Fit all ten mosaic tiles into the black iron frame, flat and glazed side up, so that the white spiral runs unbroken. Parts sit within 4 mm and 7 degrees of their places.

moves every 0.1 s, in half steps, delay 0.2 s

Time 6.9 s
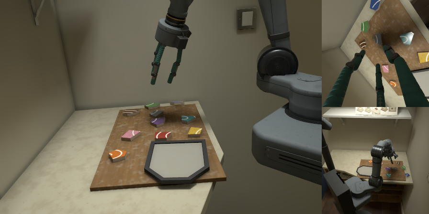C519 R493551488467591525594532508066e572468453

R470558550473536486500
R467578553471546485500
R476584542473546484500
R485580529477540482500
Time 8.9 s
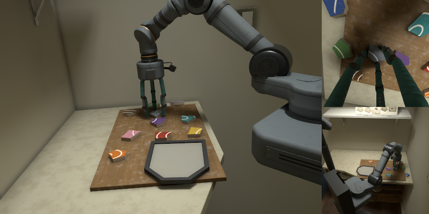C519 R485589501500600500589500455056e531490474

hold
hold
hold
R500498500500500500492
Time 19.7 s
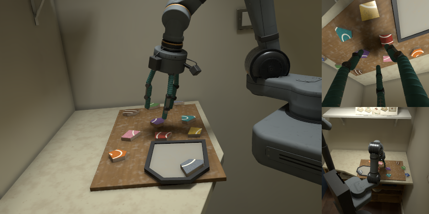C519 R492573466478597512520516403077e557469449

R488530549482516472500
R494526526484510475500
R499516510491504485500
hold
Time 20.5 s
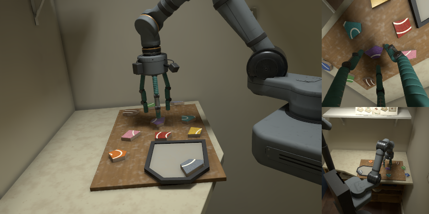C519 R489579478500600500509500400077e538478459

R500538502
R500536502500500500491
R500526500
R500516500502500500486
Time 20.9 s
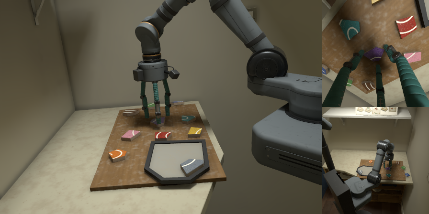C519 R489587479500600500509500400068e535480461

hold
R500498500500500500500
hold
R500498500500500500494
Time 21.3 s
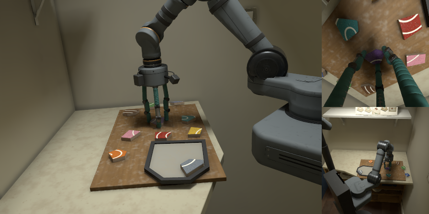C519 R489589479500600501509501400058e534481461

R500500500
hold
hold
R500498500
R500490500
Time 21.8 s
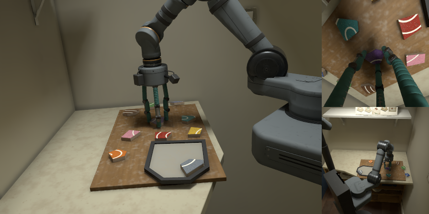C519 R489588479500600501509501400057e534481461

R500480500
R500470500
R500464500
R500476500
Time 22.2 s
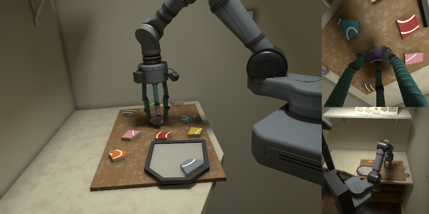C519 R489585479500600501509501400057e536480460

R500492500
hold
R500500500
R500498498500502502500
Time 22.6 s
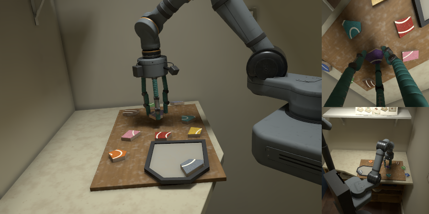C519 R489581479500600501509500400057e537479460

R501488484505512510500
R501476466510524521500
R503468440512538529500
R505468418507548531500
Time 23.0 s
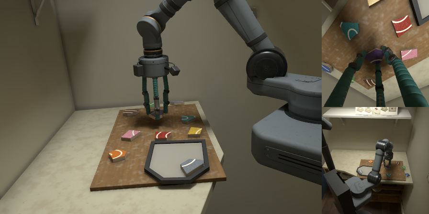C519 R489579476492600505500505400057e543475456

R506474402500552528500
R507480392490552521500
R512488387483554511500
R512492385478554502500
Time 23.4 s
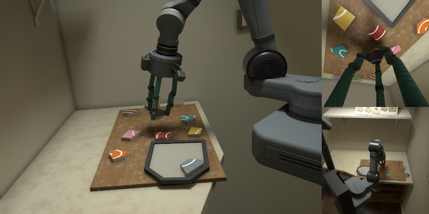C519 R490573455474596512463502407057e557468442

R512498385476554496500
R514502385477554492500
R512506385481554490500
R512508385483554488500
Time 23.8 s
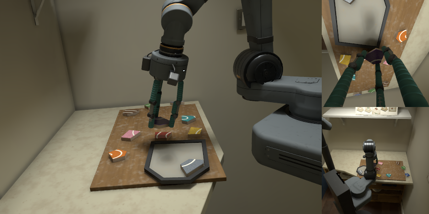C519 R493572430479598506429489430057e557467433

R512516385485554489500
R513522391487552487500
R512528407489548489500
R508530426493542489500
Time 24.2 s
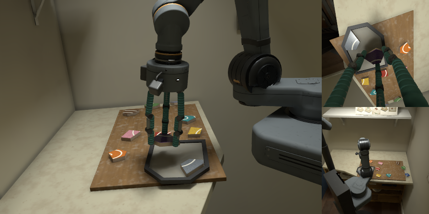C519 R496576405490599502407491465057e549468420

R506528454495530490500
R504522474497518488500
R503512490
R500504498
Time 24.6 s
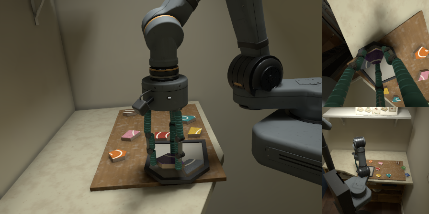C519 R498582393499600500401499488057e539470412

hold
hold
R500502502
R502504502
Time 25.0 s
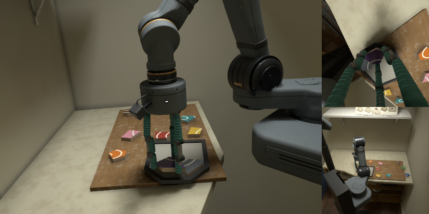C519 R498582393500600500401500489057e539470411

R502506500500502500500
R500508500
R500510500
R500510500
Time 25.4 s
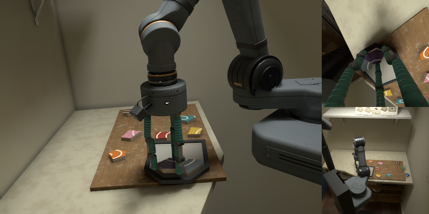C519 R498584393500600500401500490057e538470411

R500510500
R500510500
R500508500
hold
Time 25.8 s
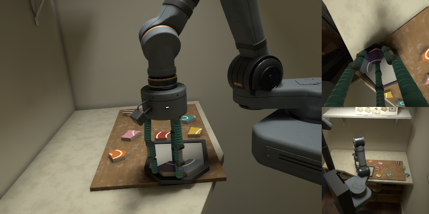C519 R498586393500600500401500490057e536470410

R500500500500500500510
R500500500500500500505
hold
hold
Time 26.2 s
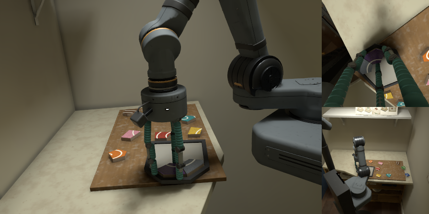C519 R498586393500600500401500490065e536471410

hold
hold
R500482500
R499466506500496500512
R495460532501484506500
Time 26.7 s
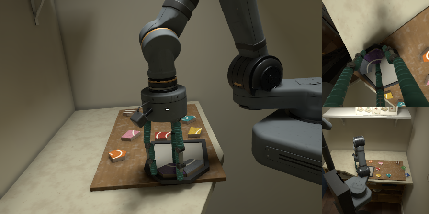C519 R498586393500600500401500490062e537470411

R491462561503470514500
R488464589507450517500
R485468607511436517500
R482474615515430515500
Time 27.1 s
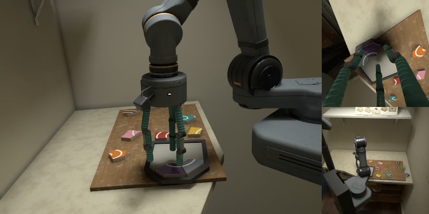C519 R496577402492600501404493473074e548468420

R482480617519430514500
R484484617523430512500
R484486617527430510500
R484490617531432509500
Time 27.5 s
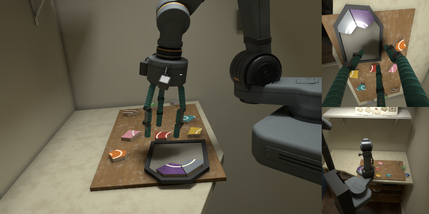C519 R492572428479598505432489428074e557467433

R482492619534434507500
R484494619536434503500
R484496619538434499500
R484498617537436493500
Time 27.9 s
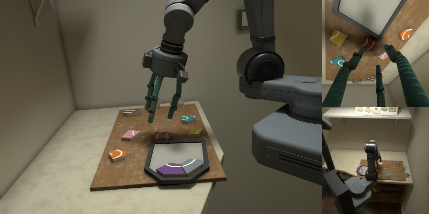C519 R489570453469594514476506403074e561468442

R484498619535436489500
R484500619535436485500
R486504619534436483500
R486508619530438478500
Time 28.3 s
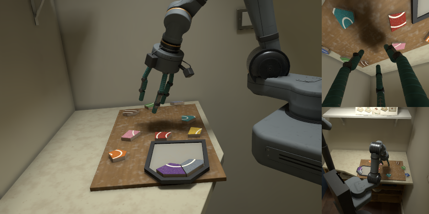C519 R485570479465591522525532409074e558470452

R486510617526438474500
R487514609515440469500e460546571
R487516599505442466500
R491520586497446466500
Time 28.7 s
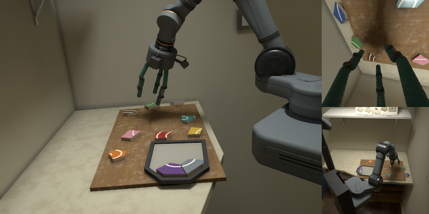C519 R483571505470592525569539439074e550477467

R490522571489450467500
R491522555484458471500
R497520538482470474500
R498516522484480479500
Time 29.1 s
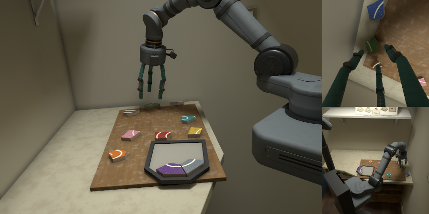C519 R481576522488599510594514470074e534494482

R497508508491490489500
hold
hold
hold
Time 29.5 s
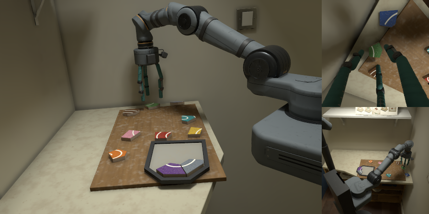C519 R481579527500600499598500482074e525506488

hold
R498516498
R500532498500500500495
R502538500
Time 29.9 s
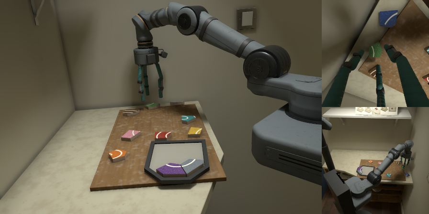C519 R481579527500600500598500481074e525506488

R500536500500500500491
R500526500
R498514500500500500486
R500504500
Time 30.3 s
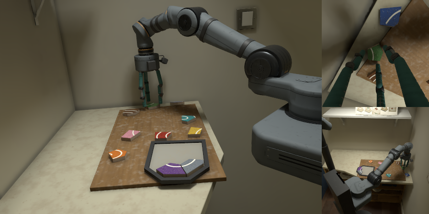C519 R481587526500600500598500481065e526507488

hold
R500498500
hold
R500498500500500500493
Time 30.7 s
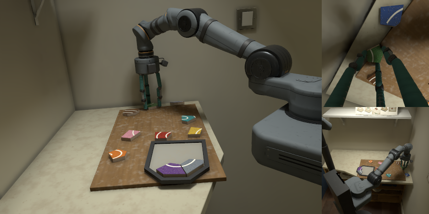C519 R481588526500600500598500481055e525507489

R500500500500500500504
hold
R500498500
R500490500
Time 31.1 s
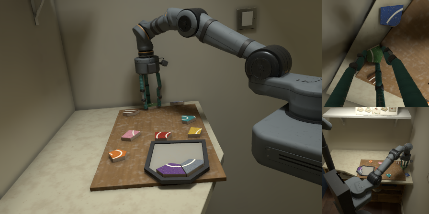C519 R481588526500600500598500481055e525507489

R500480500
R500468500
R500464500
R500476500
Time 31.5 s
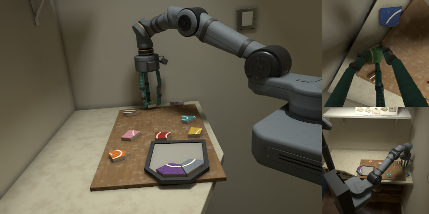C519 R481584526500600500598500481055e525506488

hold
R500500500
hold
R500498498502502502500
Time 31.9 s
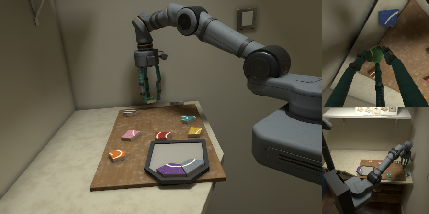C519 R481581526500600500598500481055e525506488

R499490484507510509500
R501480466515522515500e560424461
R503472442516534523500
R507472422516542529500
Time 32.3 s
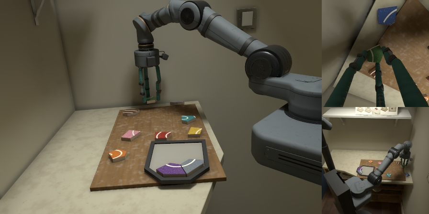C519 R480579523494600506596507473055e532497483

R506476406511548533500
R505482394505548535500
R506486386497548532500
R508488380488550525500
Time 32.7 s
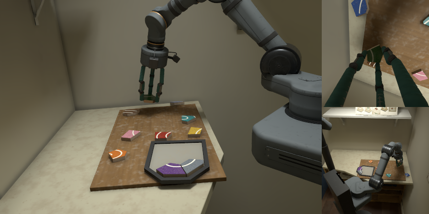C519 R481574504474594521577533445055e550479467

R509492374480552520500
R509496372475552516500
R509498374471552512500
R509500374469550509500
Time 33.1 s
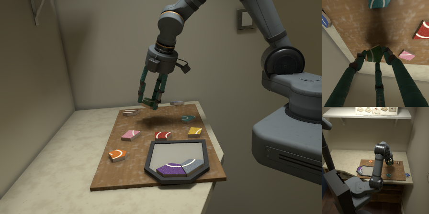C519 R483571477466592522544536418055e558472454

R509502372469552505500
R511504372470552499500
R511508372468552495500
R511512372469554491500
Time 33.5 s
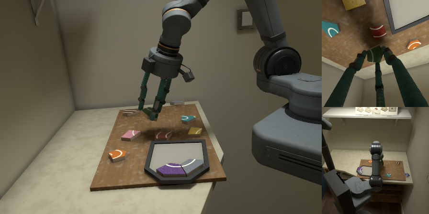C519 R486571450468594514508517402055e559471446

R511516374473554490500
R509518374475554488500
R510522384479552486500
R510526403483548483500
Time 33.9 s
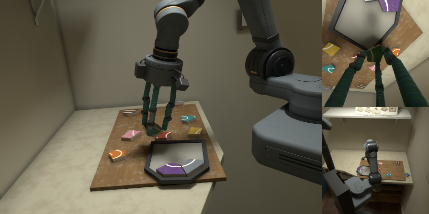C519 R488574422479598505468498405055e551472437

R508528428490538481500
R506524454494526477500
R504518474496514480500
R501508490497506488500
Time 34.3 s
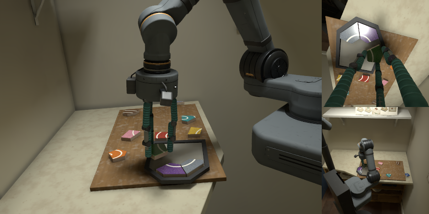C519 R490580406495600501442498418055e539475427

hold
hold
hold
R500502500
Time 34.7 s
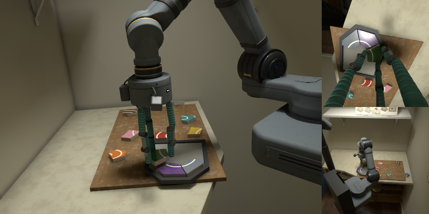C519 R491581404500600500440500420055e536477426

R500506500
R502508500
R500508500
R500508500
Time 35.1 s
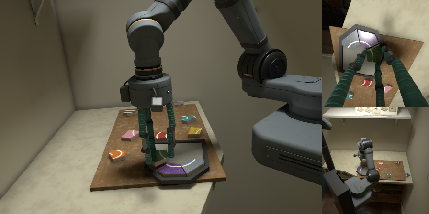C519 R491582404500600500440500420055e535477426

R500508500
R500508500
R500510500
R500510500
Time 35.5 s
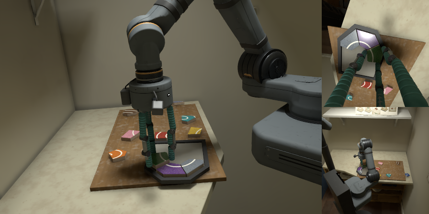C519 R491584404500600500440500420055e535478426

R500508500
R500506500500500500510
R500504500500498500506
hold
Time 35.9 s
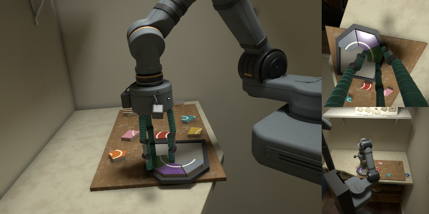C519 R491586404500600500440500420057e534478425

hold
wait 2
R500484500
R502468504500502502504
R514454521499510510500
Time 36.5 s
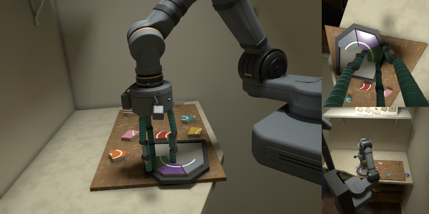C519 R491586404500600500441500419061e534478426

R528448547501518514500
R544450574501526514500
R554462591501534508500
R560476600498538498500
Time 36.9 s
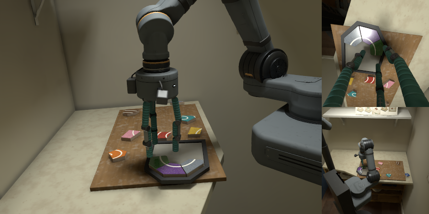C519 R495576411492600500433495425065e549471434

R563488602497540492500
R565502604497540490500
R564512600499538490500
R555522585499534490500
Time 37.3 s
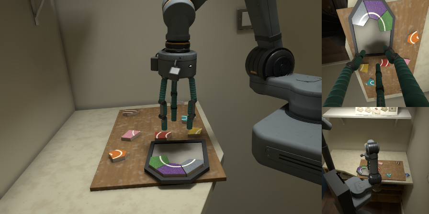C519 R508571433493600501415494448065e564469445

R540528566499530492500
R524530542501522494500
R514526523500514496500
R507514509
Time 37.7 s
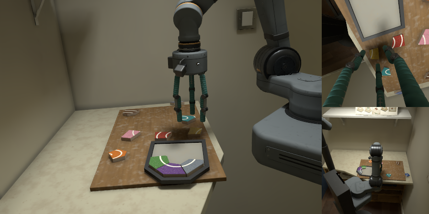C519 R518576450499600500405499470065e567469450

R502504502
hold
hold
R500518502
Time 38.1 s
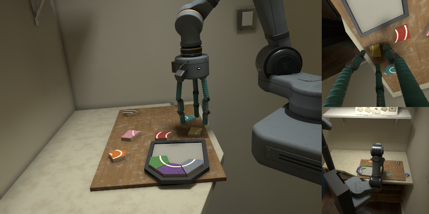C519 R520579452500600500404500474065e566469451

R502534502500500500495
R502538502
R500534502500500502492
R500526500
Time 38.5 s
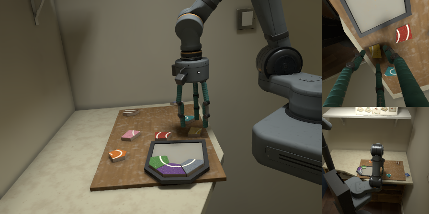C519 R520583452500600500404500474063e563470451

R500516500500500500485
hold
R498498500
hold
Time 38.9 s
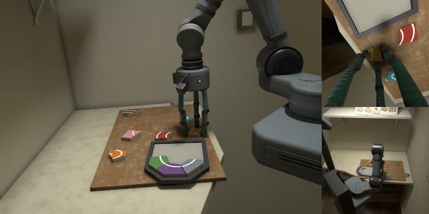C519 R520588452500600500404500474050e560471451

R500498500
R500500500500500500494
hold
hold
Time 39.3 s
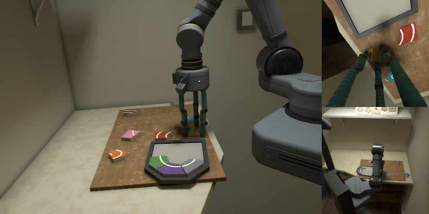C519 R520588452500600500404500474045e560471451

R500498500
R500490500
R500480500
R500470500
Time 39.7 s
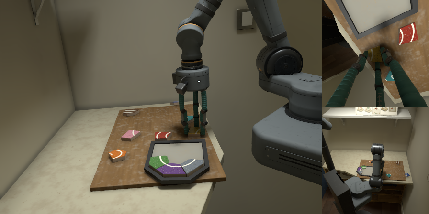C519 R520587452500600500404500474045e561471451

R500464500
R500476500
hold
hold
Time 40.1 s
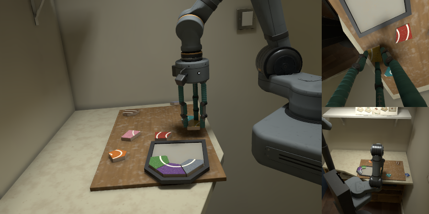C519 R520581452500600500404500474045e565469451

hold
hold
R491488489500498502500
R478476476502494502500
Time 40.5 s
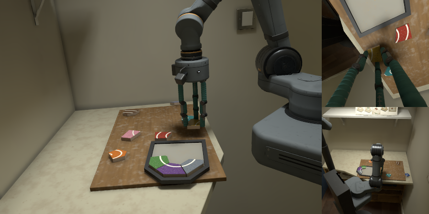C519 R520581452500600500404500474045e565469451

R462472457502492504500
R449476441503490506500
R438482428503488508500
R430490422503488510500
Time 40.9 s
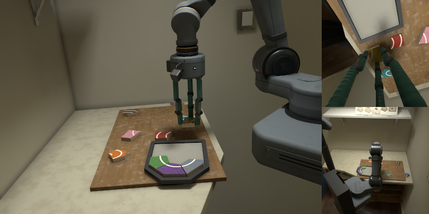C519 R512576444497600501405497468045e563469447

R429502420501488510500
R432512422501488510500
R444520433500490504500
R456524448498492498500
